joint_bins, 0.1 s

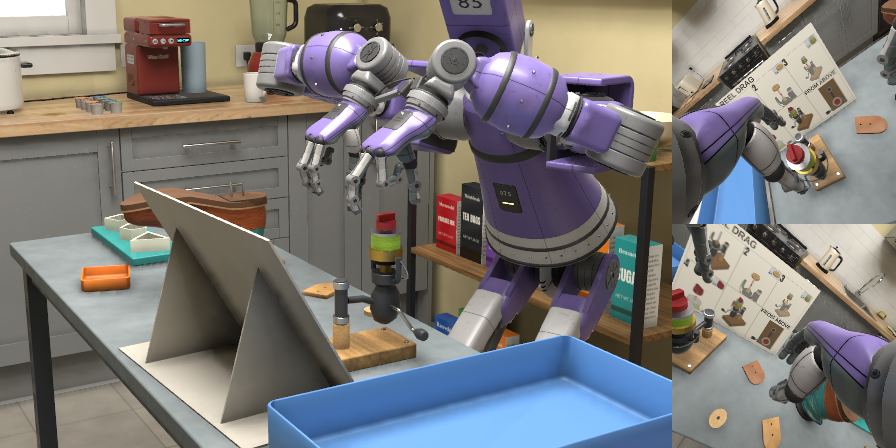R joints 142 27 -88 110 -108 102 -81, 523 -46 230, 0 0 -100, 94 -34 0, 46, tips 15 17 124, 24 77 125, 6 77 125, -10 40 66. L joints 126 42 -68 95 73 -82 32, 607 131 243, 0 0 -100, -94 34 0, 91, tips 15 5 124, 24 -100 126, 6 -103 125, -10 -40 66. Torso joints 300. Base. Camera 1777 1040 575, -74 -63 -24, -65 76 0

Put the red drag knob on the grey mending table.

128 128 128 128 128 128 128 123 128 128 128 128 128 128 128 128 128 128 128 128 127 129 128 129 127 129 129 186 128 125 128 128 128 128 128 130 128 128 128 128 128 128 128 128
